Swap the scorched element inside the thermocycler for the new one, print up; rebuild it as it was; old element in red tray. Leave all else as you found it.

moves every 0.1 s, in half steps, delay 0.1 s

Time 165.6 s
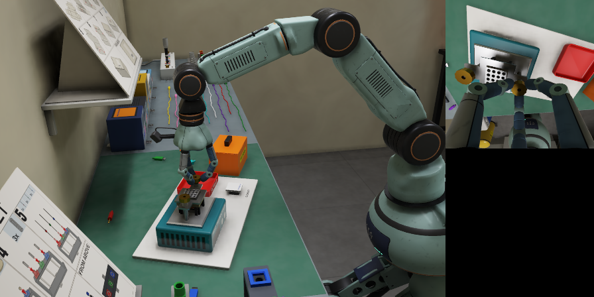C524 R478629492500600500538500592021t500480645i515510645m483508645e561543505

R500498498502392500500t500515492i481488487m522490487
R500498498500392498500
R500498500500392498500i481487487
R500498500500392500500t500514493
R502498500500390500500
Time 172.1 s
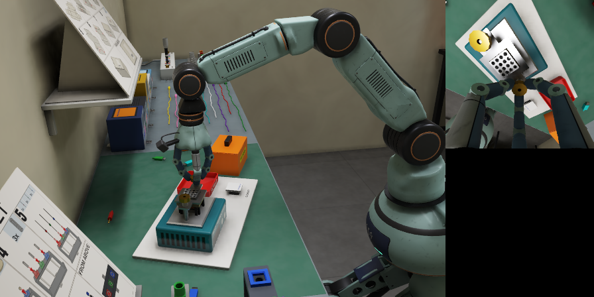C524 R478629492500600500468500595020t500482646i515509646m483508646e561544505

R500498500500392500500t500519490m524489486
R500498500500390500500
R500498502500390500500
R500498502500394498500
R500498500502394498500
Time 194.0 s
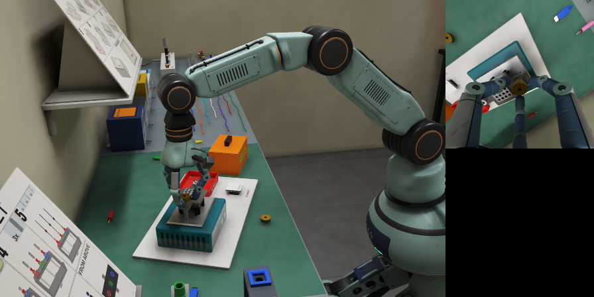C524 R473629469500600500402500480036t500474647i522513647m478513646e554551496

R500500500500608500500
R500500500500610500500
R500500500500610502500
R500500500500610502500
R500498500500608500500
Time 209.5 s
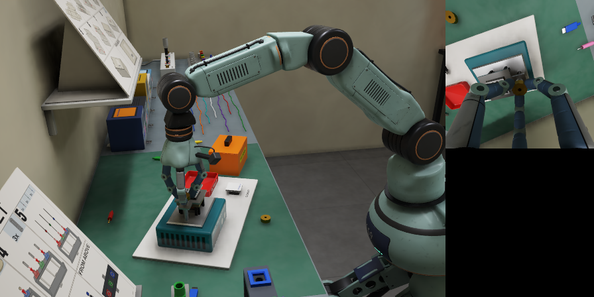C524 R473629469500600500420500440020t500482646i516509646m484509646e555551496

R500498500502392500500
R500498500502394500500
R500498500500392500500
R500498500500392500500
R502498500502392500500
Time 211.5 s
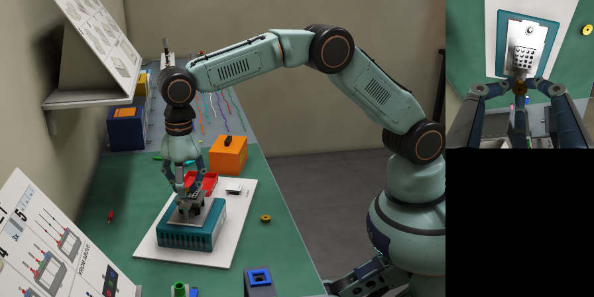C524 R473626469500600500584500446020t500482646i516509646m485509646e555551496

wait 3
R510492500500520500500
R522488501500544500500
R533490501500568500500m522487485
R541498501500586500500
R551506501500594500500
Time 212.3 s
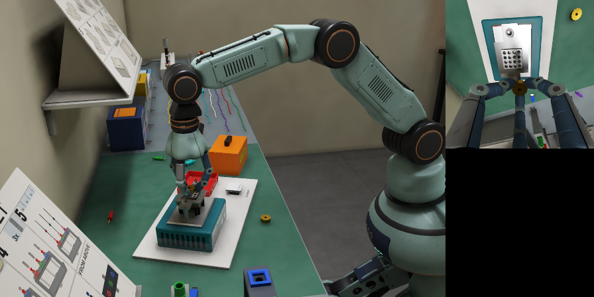C524 R477624469500600500564500424020t500482646i516509646m485509646e559547497

R559514501500594500500
R559526501498596500500
R555534500498594500500
R553540499498596498500
R551542501500596498500
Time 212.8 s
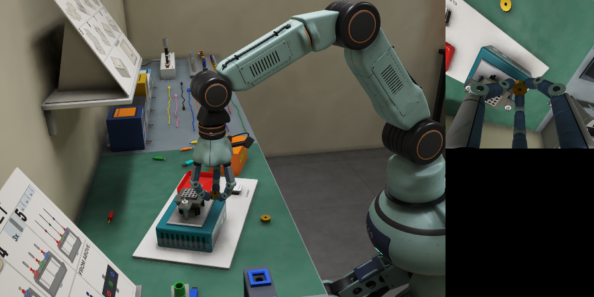C524 R493630470499600500480500402020t500482646i516509646m485509646e570538499

R553544501500598500500
R551544501500594500500
R547546500498592500500
R543548499498592500500
R541548501500588500500
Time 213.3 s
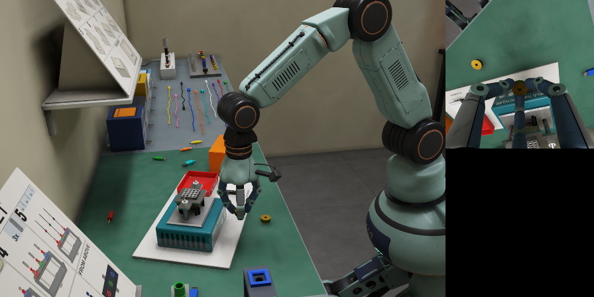C524 R507642470500600500410500456020t500482646i516509646m485509646e575534500

R541550501500582500500
R537550500498562500500
R531550501498540500500
R518550500500520500500
R506542499500506500500t501514493i482489489m518490489
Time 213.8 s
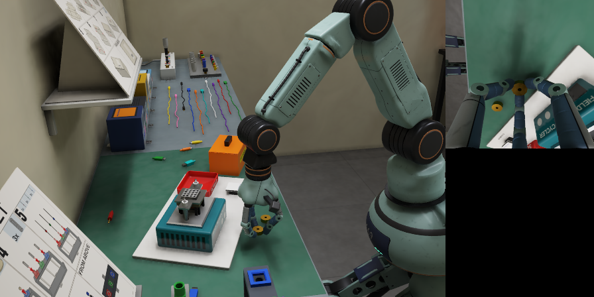C524 R518656470500600500402500520020t500482646i516509646m485509646e575535499

R500524500t500505498i494496497m506496497
R500508502t500499500i501500500m499500500
Rt500497500i503502500m498502500
R500502500t500495500i504502500m496503500
Rt500493500i507504500m494504500
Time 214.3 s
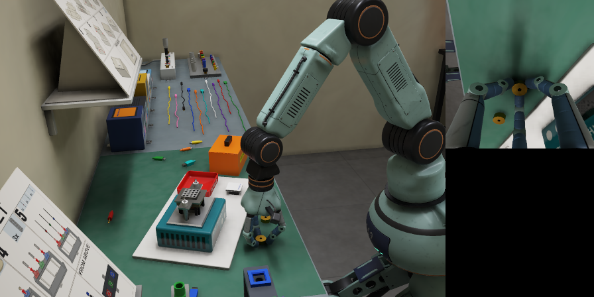C524 R518662470500600500403500522024t500479646i517510646m483509646e572536498

Rt500492501i507504501m493505501
R500498500t500492501i507504501m493504501
R500478500t500494501i505504501m494504501
R496454501t500502501i498499501m501499501
R481432510t500510500i496498500m503498500
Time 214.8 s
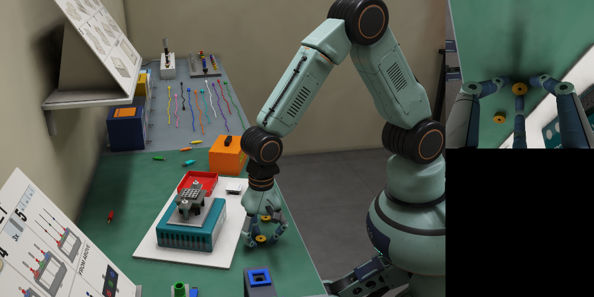C524 R518660470500600500403500522042t500470646i525514647m475514646e573536498

R465420521m506497500
R451420528t500506500i495497500m505497500
R442426532t500503500i495497500m505497500
R435430535t500503499i496497498m504497498
R430434538t500512495i486492493m514492493
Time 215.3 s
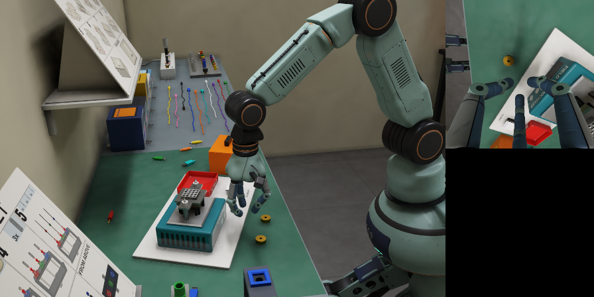C524 R508640476500600500402500522028t500480647i519511647m481511647e578533503

R428440540t500500501i499499500m501499500
R428444542t500497502
R423456543
R426474541t500497500
R444492531
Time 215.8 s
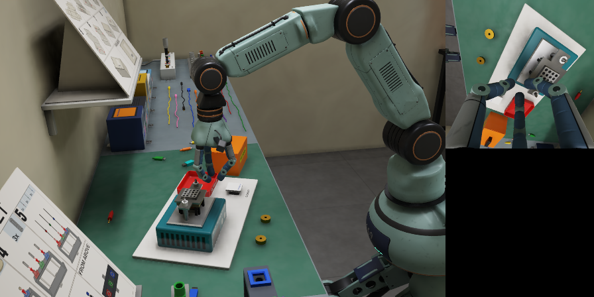C524 R488624487500600500402500522021t500481647i516509646m484509646e569537505

R468504517
R484504509
R491504504
hold
hold
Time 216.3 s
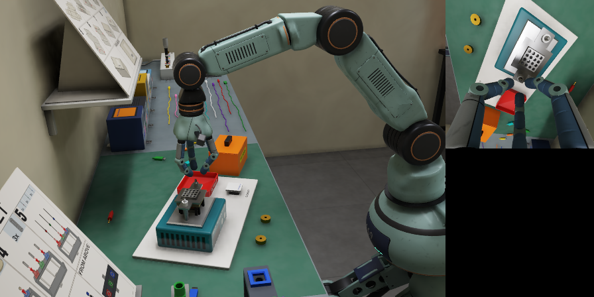C524 R478623492500600500403500522023t500480646i517509646m483509646e562542505

hold
hold
hold
R500522500
R500544500
R500544502
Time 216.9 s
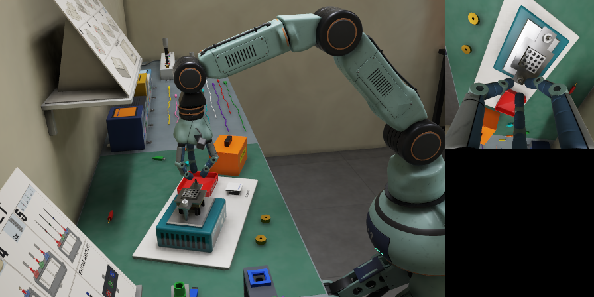C524 R478627492500600500402500522023t500480646i517509646m483509646e562543505

R500536502
R500518500
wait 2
Ri501501501
R500500500t500504500i497498501m504498500
hold
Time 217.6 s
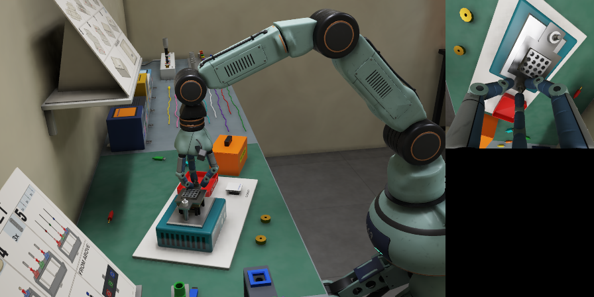C524 R478633492500600500403500522023t500480646i516509646m483509647e560544505

Rt500504500i496498500m501500500
Rt500504500i495498500
Rt500504500i496498500
Rt500504500i499500500
Rt500501499i496498498m506497498
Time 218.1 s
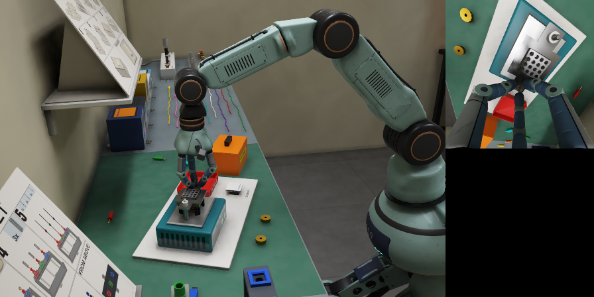C524 R478632492500600500403500522016t500486646i513507647m483509647e560544505

Rt500504497i493496495m511494495
R500500500t500505497i491495495m512494495
R500488498t500506497i491495495
R500476498t500505498i493496497m509496496
R500470500i494496497m505498498
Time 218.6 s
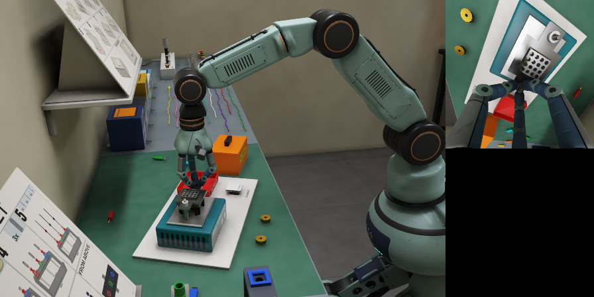C524 R478632492500600500403500522009t500487645i510506646m488506645e561544505

R500474500
R500484500m505497498
hold
hold
Ri493495496m506497497
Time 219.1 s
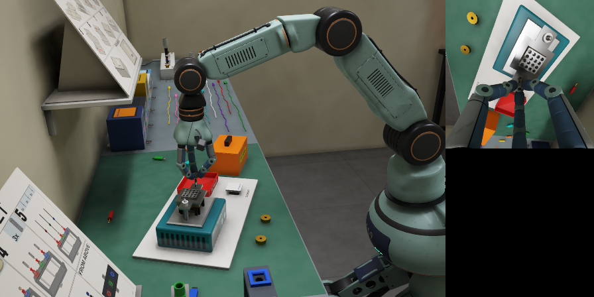C524 R478626492500600500402500522009t500488646i511506646m488506646e562543505

R502498502
R515490507t500505497i493494496m507496496
R533484515
R558500527t500506497
R574526537i492495496
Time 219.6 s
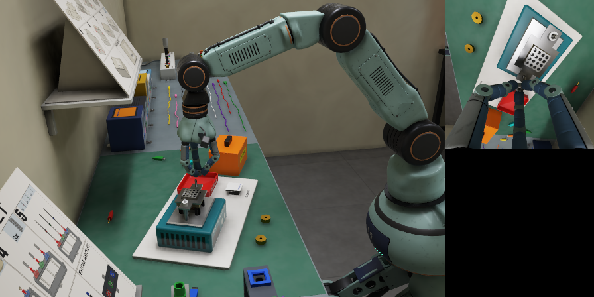C524 R482624493500600500402500522009t500487645i511505646m488506645e565540506

R579548540
R576558537t500507497i491494495m507495496
R576566535
R574566535
R572564536
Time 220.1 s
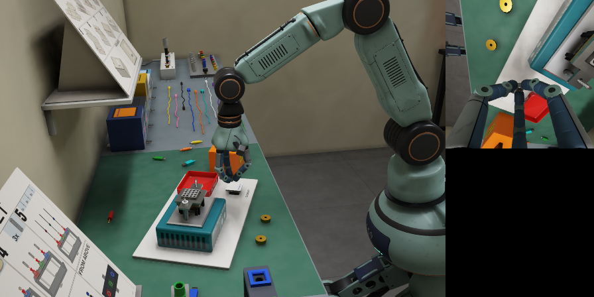C524 R503637504500600500403500522009t500488645i511505646m488506645e579532510

R574566537500498498500
R568566533
R561566530
R535556518
R511546506t500505498i494496497m506496497
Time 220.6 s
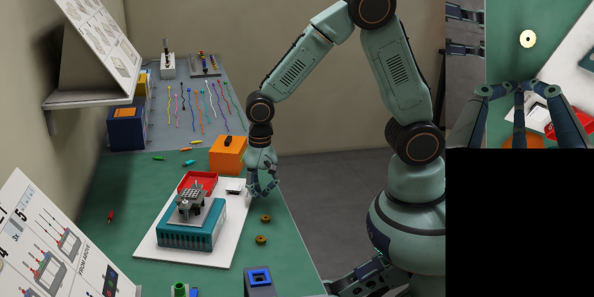C524 R522656513500600500402500521009t500487645i511505646m488506645e582530512

R502530500t500502499i498499499m502499499
Rt500499500i501501500m499501500
Rt500497500i503502500m497502500
Rt500496500i504502500
R498502500t500497500i503501500m498501500
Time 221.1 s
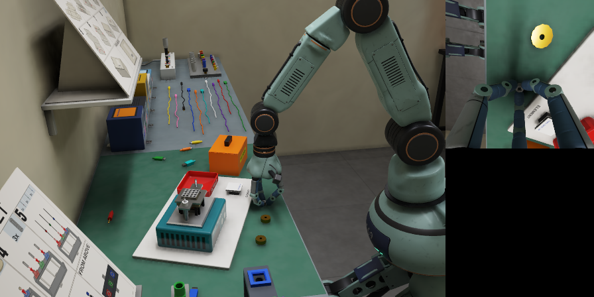C524 R524662514500600500402500521012t500486646i511506646m487507645e578532512

hold
R498498500t500497501i502501501
R498476498i502501501
R493450492i503502501
R473434476m499501501
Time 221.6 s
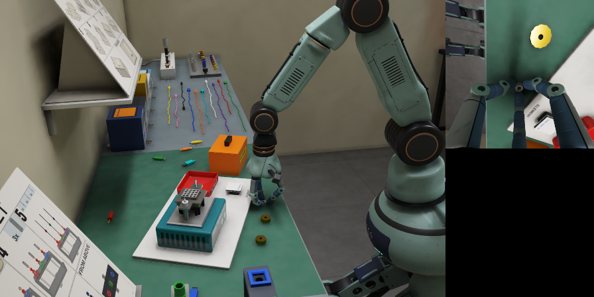C524 R523660514500600500402500521017t500483646i514507646m485507645e580531512

R452430457t500499500m499502501
R440432446i501501500m499502501
R433436442i501501500
R431440442
R431440440t500499500m499501500
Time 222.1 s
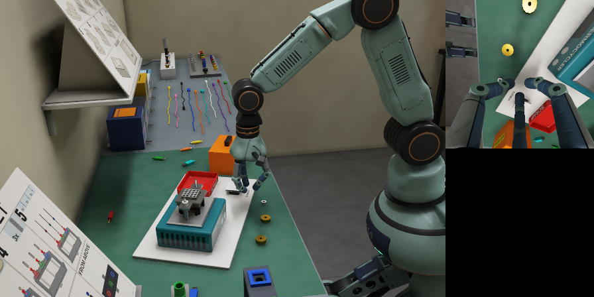C524 R510642502500600500402500521021t500482646i516509646m484509646e582530510

R432444438t500499501
R430448436
R426456435
R422462434
R421472432
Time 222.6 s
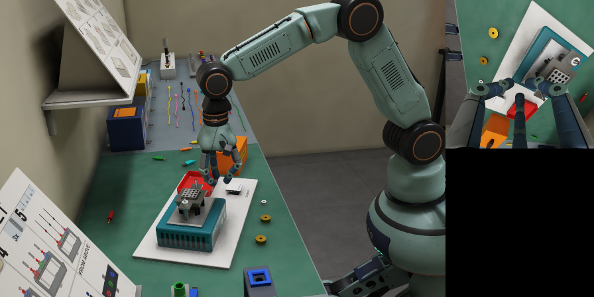C524 R491626485501600500402501521023t500480647i517509646m483510646e571536504

R426484435
R445498451
R467508472
R483506486
R491504494
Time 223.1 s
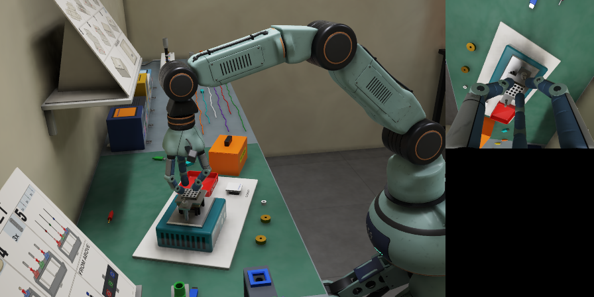C524 R474623470501600500402501521023t500480647i517509646m483510646e556549497

hold
hold
hold
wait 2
R498522500
R498544500
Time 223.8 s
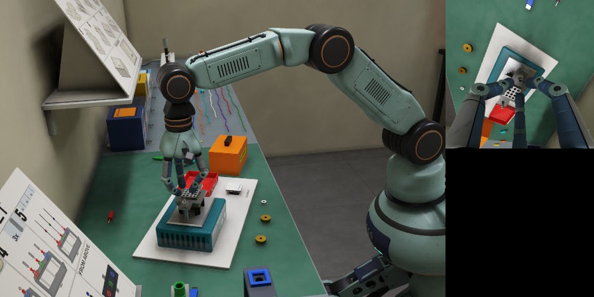C524 R473624469500600500402500521023t500480647i517509646m483510646e555551496

R498544500
R500532500
R500516500
hold
hold
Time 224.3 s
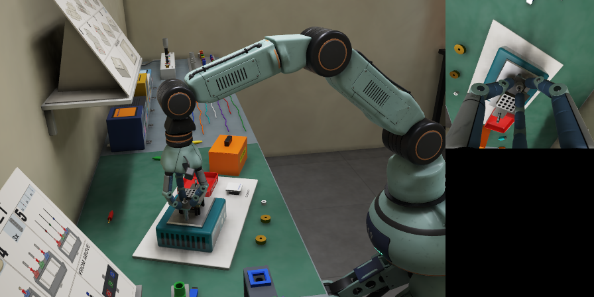C524 R473632469500600500402500521023t500480647i517509646m483510646e554552496

Rt500505500i496498501m503498501
hold
R500502500t500506500i496498500m504498500
Rt500505500i495497500m505497500
Rt500502499i497499499m503498499
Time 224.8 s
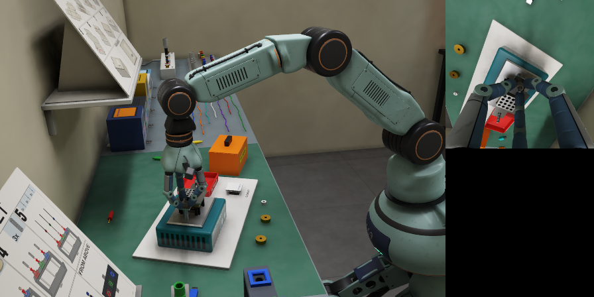C524 R473632469500600500402500521015t500485647i514508647m486508647e554552496

Rt500504498i493496497m506496497
R500502500t500505497i492495496m506496496
R500490500t500507497i491494495m508496496
R500478500t500507497m508496496
R500472500t500508496i490495495m509495495
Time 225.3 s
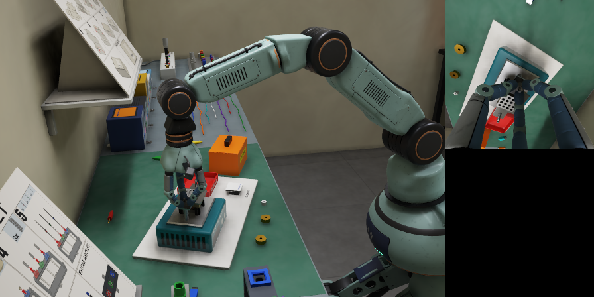C524 R473632469500600500402500521009t500487646i511506646m489506646e554552496

R500474500t500508496i490494494m510495495
R500482500
hold
hold
hold
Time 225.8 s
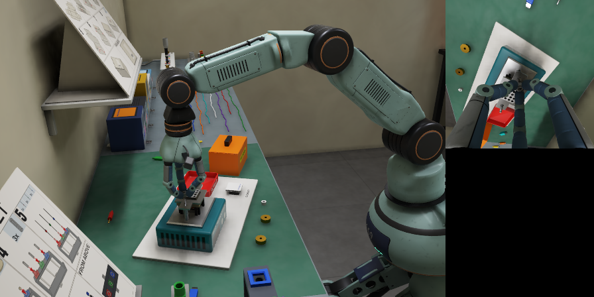C524 R473626469500600500402500521009t500488646i511506646m489506646e555551496

R514490493
R534484485
R558498476
R577522468
R583540465
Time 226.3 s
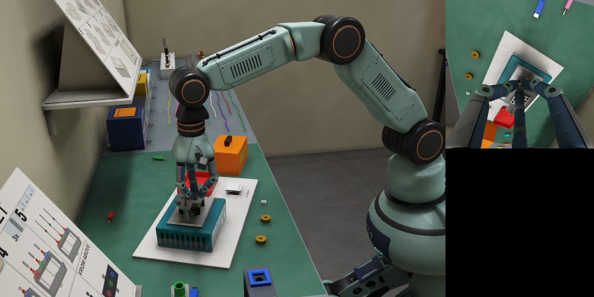C524 R483626465500600500402500521009t500488646i511506646m489506646e560546496

R583550465
R583552465
R584554463
R581554465
R581552465
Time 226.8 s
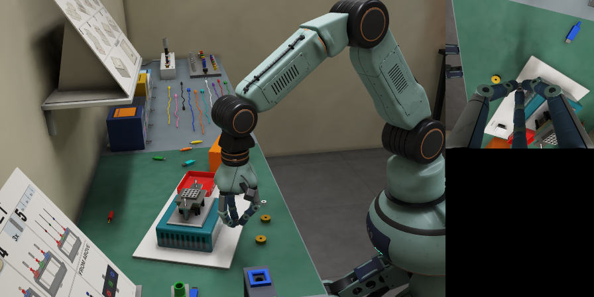C524 R506640456500600500402500521009t500488646i511506646m489506646e572537495

R581552465
R581552465
R577556468
R566556471500502500500
R538552484
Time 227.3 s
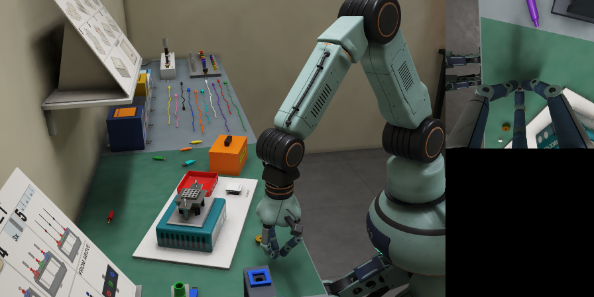C524 R528655447500600501402500521008t500488646i511506646m489506646e577535492

R513544495t500506497i492495496m508496496
R502528500t500502499i497498499m503499499
Rt500499500i501501500m499501500
R500506500t500496500i503502500m497502500
R498506500t500495500i504503500m496502500
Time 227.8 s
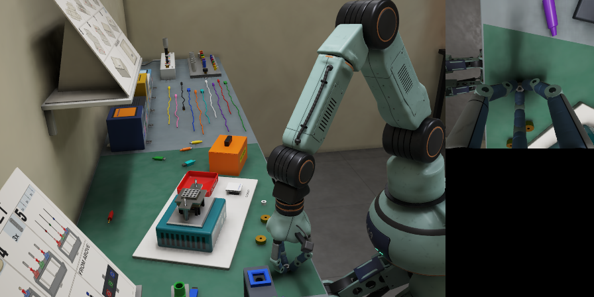C524 R532662445500600500402500522010t500487646i511506646m488507646e575537488

hold
Rt500496501i504502501
Rt500496501m496502501
Rt500495502i504502502m496503501
R500500502i505502502
